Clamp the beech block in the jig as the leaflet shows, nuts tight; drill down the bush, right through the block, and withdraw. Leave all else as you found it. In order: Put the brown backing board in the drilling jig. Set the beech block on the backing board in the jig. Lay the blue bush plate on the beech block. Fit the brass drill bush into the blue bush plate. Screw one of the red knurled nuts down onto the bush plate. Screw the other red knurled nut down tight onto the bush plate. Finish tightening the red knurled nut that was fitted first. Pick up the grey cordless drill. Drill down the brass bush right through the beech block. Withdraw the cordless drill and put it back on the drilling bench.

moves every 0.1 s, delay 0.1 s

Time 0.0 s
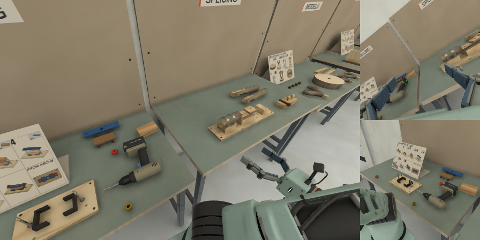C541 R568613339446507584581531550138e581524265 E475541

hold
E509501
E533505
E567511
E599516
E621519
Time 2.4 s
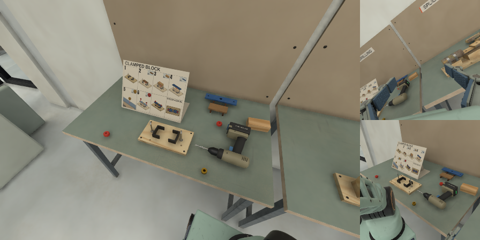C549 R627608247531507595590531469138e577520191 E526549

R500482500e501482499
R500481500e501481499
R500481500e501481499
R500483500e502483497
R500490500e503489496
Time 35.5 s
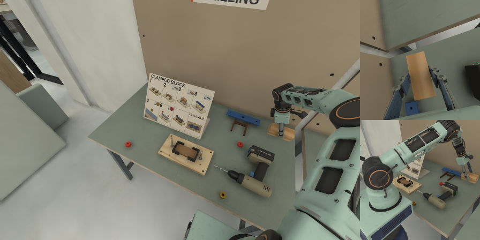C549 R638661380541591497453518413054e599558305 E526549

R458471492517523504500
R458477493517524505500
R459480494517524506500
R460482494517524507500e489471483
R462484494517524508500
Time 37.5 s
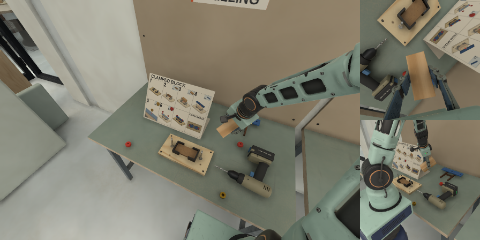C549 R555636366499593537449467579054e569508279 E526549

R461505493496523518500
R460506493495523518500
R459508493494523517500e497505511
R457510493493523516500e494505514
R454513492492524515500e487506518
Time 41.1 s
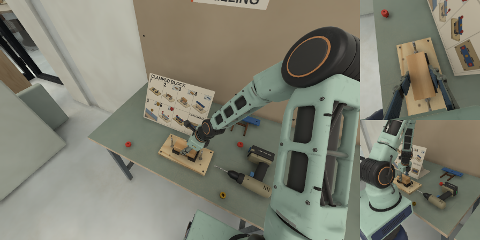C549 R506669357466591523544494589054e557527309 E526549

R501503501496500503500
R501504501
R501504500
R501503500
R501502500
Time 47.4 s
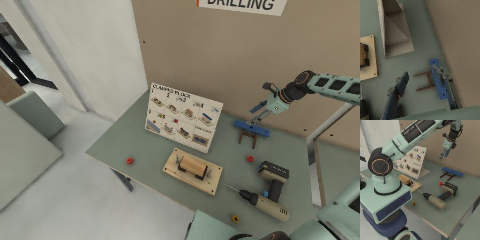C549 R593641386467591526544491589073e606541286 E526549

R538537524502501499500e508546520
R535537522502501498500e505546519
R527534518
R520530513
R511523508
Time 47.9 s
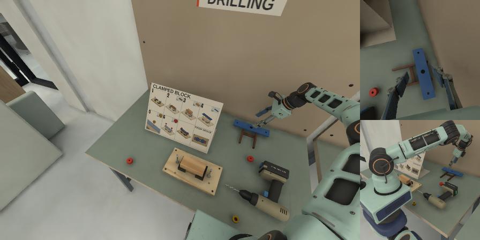C549 R612661397468591527544489589073e609567298 E526549

R504517504
R501510502
R500505501
hold
hold
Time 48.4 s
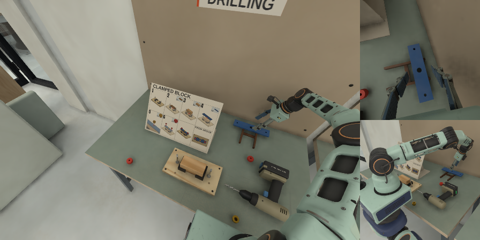C549 R614668399469591527544488589073e608574301 E526549

hold
R497506501
R494512502501500500500
R493517503
R494518503
R495517503
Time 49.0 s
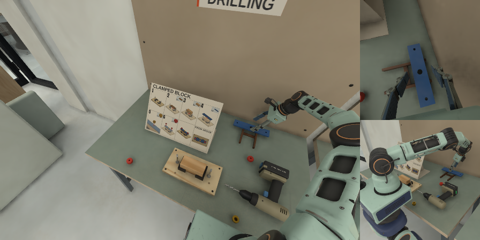C549 R612672399469591528544487589073e608576302 E526549

R497515501
R499511500
R500506500
hold
hold
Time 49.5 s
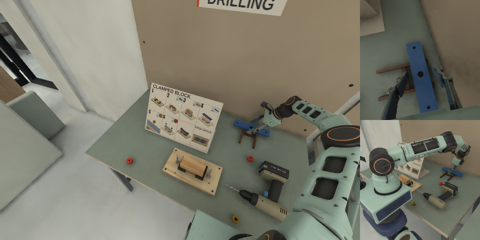C549 R611679400469591528544487589073e607581303 E526549

hold
R500500500500500500464
hold
hold
hold
R500500500
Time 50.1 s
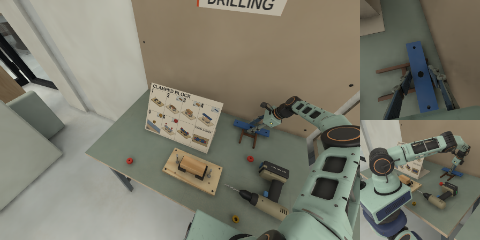C549 R610679400469591528544487589050e607581303 E526549

hold
hold
hold
R500488500
R499474498
R497458491e508466485
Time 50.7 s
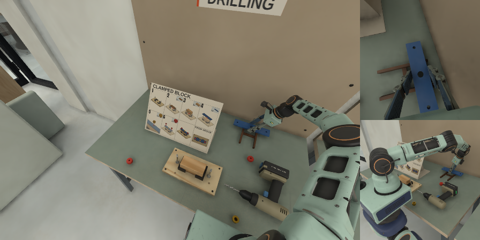C549 R610676400469591528544487589050e607579303 E526549

R493451481499500501500e511458475
R488453470e510452470
R483460461498500502500e507450466
R480467455497499502500e505456464
R480471453497499502500
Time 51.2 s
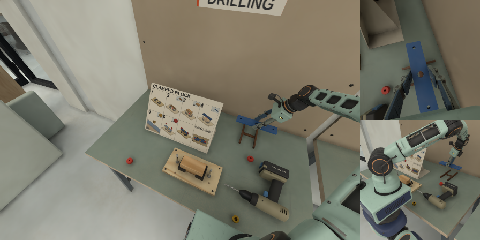C549 R604653385468591527545489589050e612555289 E526549

R480475451496499502500
R479477451496499503500
R478478450496499503500e494469464
R479477450497499502500e492470463
R481476452497499502500e488471464
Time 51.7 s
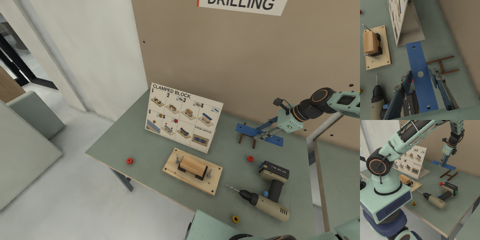C549 R593640358466591522544495590050e610534269 E526549

R482477455496499502500e486474466
R486479461497499502500e486479470
R491482469498499502500
R495492479
R497503489
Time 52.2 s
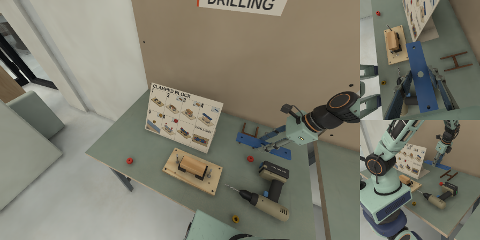C549 R586629337464591519543499590050e602520251 E526549

R498506496
R500503499
R500501500
hold
hold
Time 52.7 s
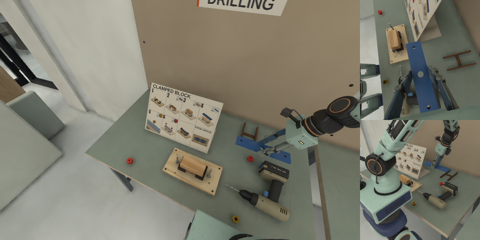C549 R585631335463591518543500590050e602519249 E526549

hold
B499501500
B497504500
B495509500
B493514500
B491518500
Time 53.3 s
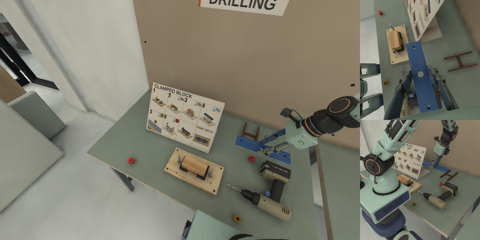C549 R585631335463591518543500590050e603520249 E526549

B489522500
B487526500
B485529500
B483531501
B482534501
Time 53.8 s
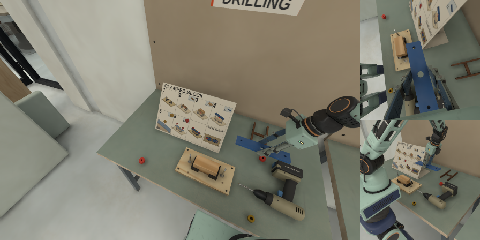C549 R585631335463591518543500590050e604520249 E526549

B482535500
B482536500
B481537500
B481536500
B482535500
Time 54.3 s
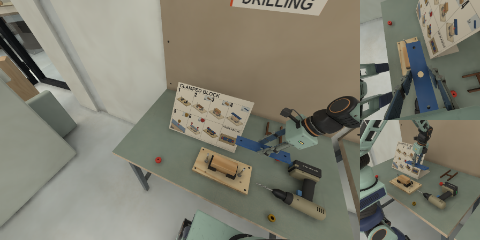C549 R585631335463591518543500590050e604519249 E526549

B483534500
B484532500
B485529501
B486526501
B488522500
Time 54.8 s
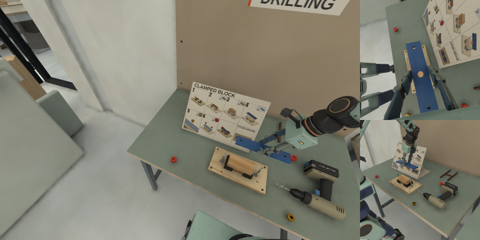C549 R585631335463591518543499590050e604519249 E526549

B491518500
B493514500
B495509500
B498504500
hold
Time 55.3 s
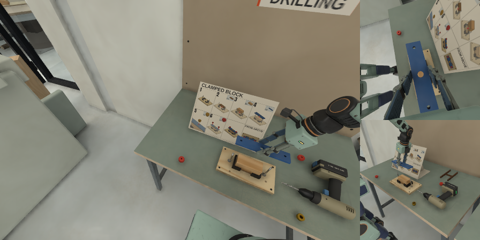C549 R585631335463591518543499590050e603519249 E526549

hold
hold
hold
R498509500
R497519501
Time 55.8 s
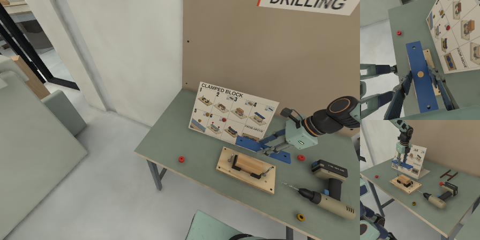C549 R585632336463591518543499590050e602520249 E526549

R497528501
R497532501
R497530500e512515512
R499525500e510514509
R501518500e507510507
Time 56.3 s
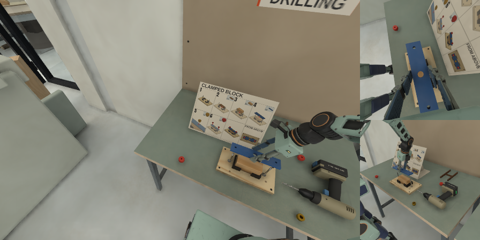C549 R583648336463591518543500590050e608526256 E526549

R501513500e505507505
R500508499
R500504500
R500501500
hold
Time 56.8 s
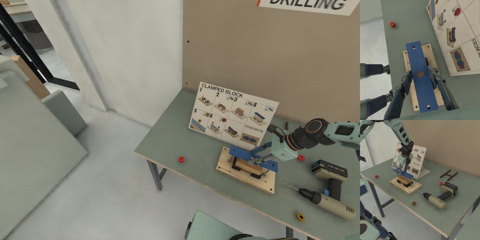C549 R584654336463591518543500590050e610530258 E526549

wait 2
R501503499
R502506499
R502507499
R502507499
R501507500
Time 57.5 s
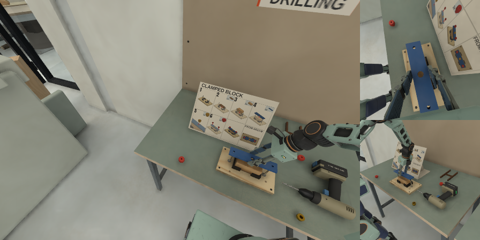C549 R584657336463591518543500590050e611532259 E526549

R500506500
R500506500
R500506500
R500507500
R500508499
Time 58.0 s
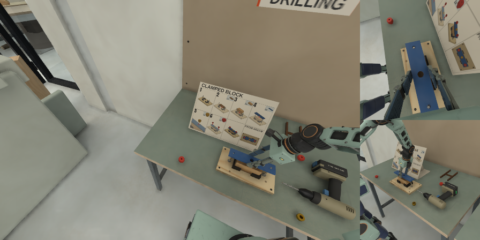C549 R585661336463591518543500590050e613534261 E526549

R501507499
R500505499
R500504500
hold
R500503500
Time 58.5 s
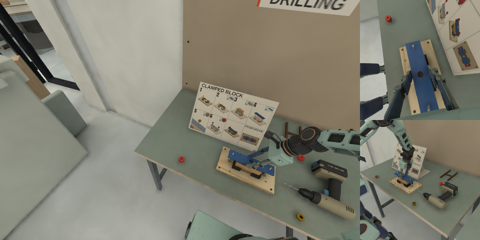C549 R585664336463591519543499590050e614536262 E526549

R500501499
hold
hold
R500501499502500499500
R500501499503500499500
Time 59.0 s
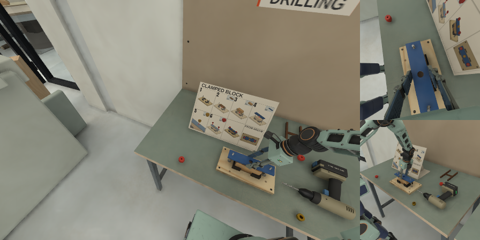C549 R585664336463591518543499590050e614536262 E526549

R500501499503500499500
R500502500503500499500
hold
R500502500
R500502500501500499500
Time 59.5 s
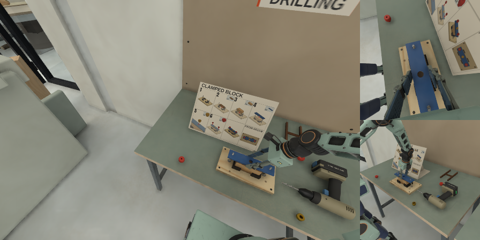C549 R585664336465591522544495590050e614535261 E526549

hold
hold
R500503500501499500516
hold
hold
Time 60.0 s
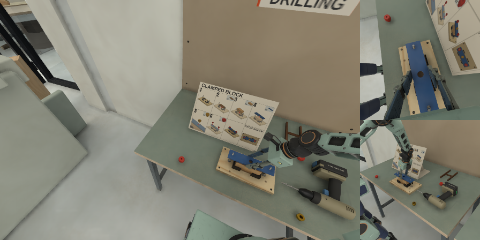C549 R585664335465591522543494590052e613535261 E526549

hold
hold
hold
R501487499
R503474496500501500500e492484483
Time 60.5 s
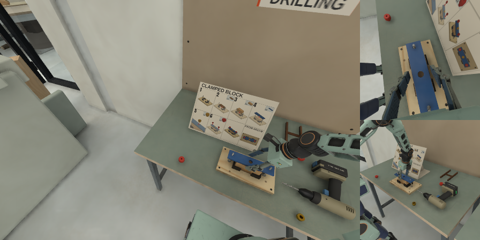C549 R584664335465591523543494590066e614535260 E526549

R511465484500506499500e486475467
R520462472501512499500e480470453
R527465463502517499500e475470445
R529473458502521500496e473475444
R532483455502523501500e474482446
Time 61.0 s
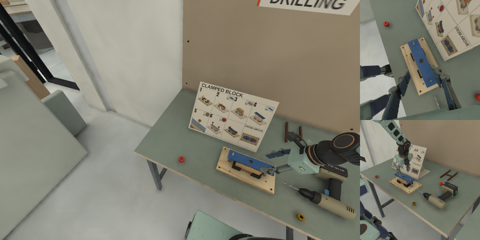C549 R594645322473591532561490579066e604521241 E526549

R533491453503524502494e476490450
R534501453503525503500e482499454
R534510453503525504496e489507458
R532520455503524505500e498515462
R531526458502523506497e505522464
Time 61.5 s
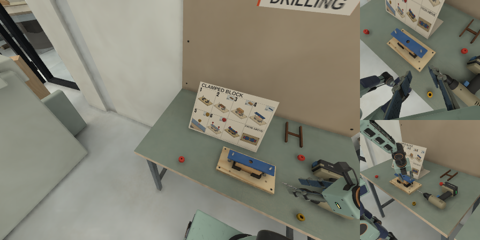C549 R613644297487588547590491543055e593517214 E526549

R529531461502520506500e509527467
R526533465502516505500
R519533472502511504500
R513530481501507502500
R507524490
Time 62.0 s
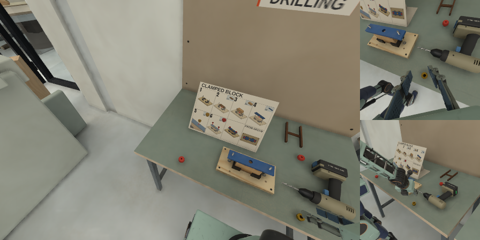C549 R626662278493584554599500513052e598533195 E526549

R503517496499501500500
R501511499
R501505500
R500502500
hold
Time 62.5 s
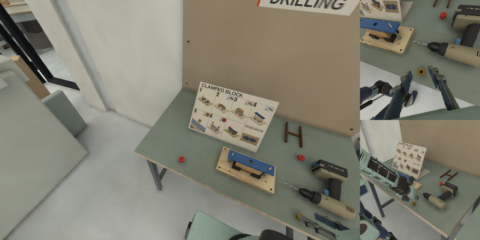C549 R628669276494584554599500511052e602540194 E526549

hold
hold
R500505503
R499511506
R499515507
R500517507
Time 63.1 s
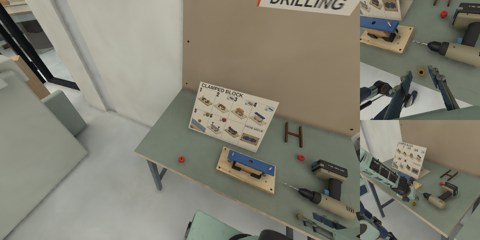C549 R627671277494584554599500511052e604542195 E526549

R500516505
R500514503
R500510501
R500506500
hold
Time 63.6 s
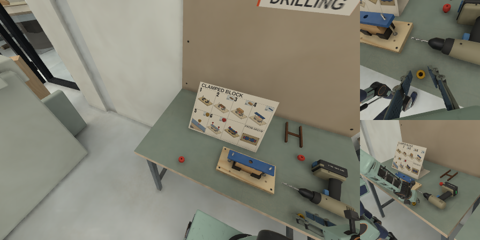C549 R627679279494584554599500512052e609548197 E526549

hold
R500500500500499500464
hold
hold
hold
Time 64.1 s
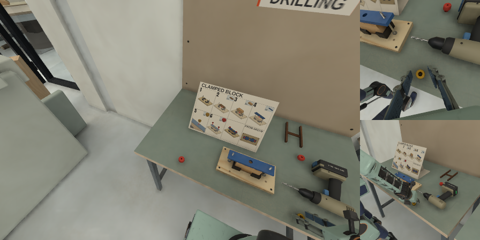C549 R627680279493584554599500512047e609548197 E526549

hold
hold
hold
hold
R500488500
R499474501
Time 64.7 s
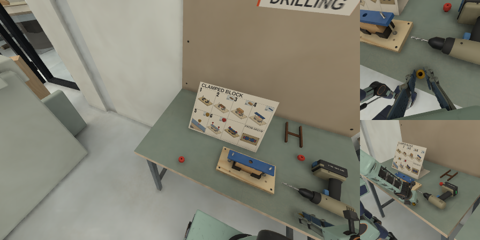C549 R627680279493584554599500512027e609548197 E526549

R495460506499499500500
R489453514499497500500e478463508
R481457525500492499500e483468514
R475467533500488498500e492475521
R471476540500485499500
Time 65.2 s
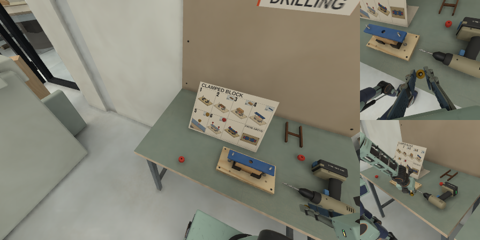C549 R623659286492585552598499518027e600531202 E526549

R467482544500483500500
R467487544500482500500
R467489544501481500500
R467490545501482501500e514503533
R467492545500483502500e515506536
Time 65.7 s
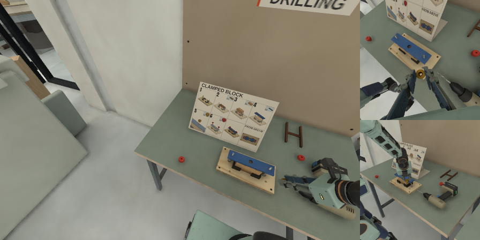C549 R605649309477586546588498548027e603524220 E526549

R467495543500484502500
R469500541501487502500
R474508534501491502500
R483514524501495501500
R491516513
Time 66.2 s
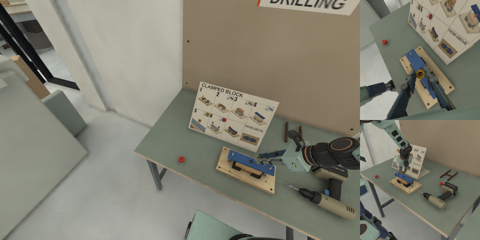C549 R588649332462585538571501570027e611528242 E526549

R497514504
R499509500
R500505499
hold
R500501500
